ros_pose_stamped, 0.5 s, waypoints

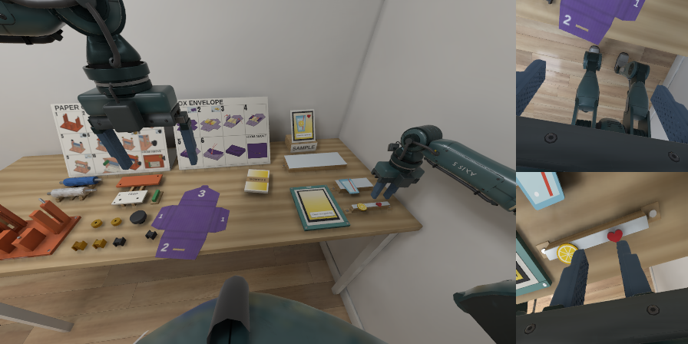R 452 -457 78, 0 2 -100, -13 -99 -2, 31. L 392 142 313, 0 0 -100, 0 -100 0, 110. Base. Camera 114 -10 501, 76 -9 -64, -11 -99 0
right_pose: {position: {x: 0.4521, y: -0.4569, z: 0.0778}, orientation: {x: -0.998, y: 0.064, z: -0.002, w: 0.008}}
right_gripper: {position: 0.0311}
left_pose: {position: {x: 0.3916, y: 0.1424, z: 0.3134}, orientation: {x: 1.000, y: 0.000, z: 0.000, w: 0.000}}
left_gripper: {position: 0.1100}
base: {forward: 0.0000, left: 0.0000, turn_left: 0.000}

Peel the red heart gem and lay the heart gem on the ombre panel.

right_pose: {position: {x: 0.4516, y: -0.4713, z: 0.0793}, orientation: {x: -1.000, y: 0.001, z: -0.001, w: 0.004}}
left_pose: {position: {x: 0.3915, y: 0.1424, z: 0.3134}, orientation: {x: 1.000, y: 0.000, z: 0.000, w: 0.000}}
base: {forward: -0.0001, left: -0.0002, turn_left: 0.000}
